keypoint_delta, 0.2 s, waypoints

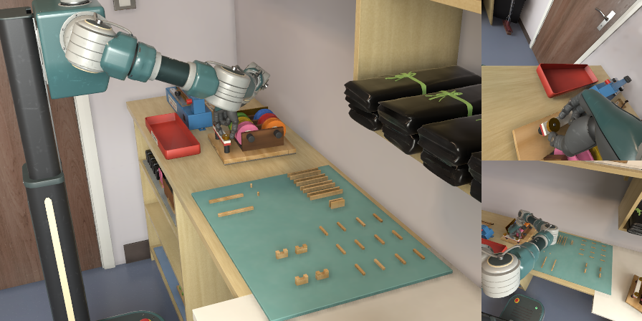R -77 749 1801, 0 100 0, -83 0 56, 16, tips 20 26 124, 16 70 126, 7 43 74, -10 40 66, -22 39 59. Base. Camera 833, -2 43 90, 100 4 0

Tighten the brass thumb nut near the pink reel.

R496500491497499503504499498t499501500i500499500m500500500r500500499l500500500 B500500500
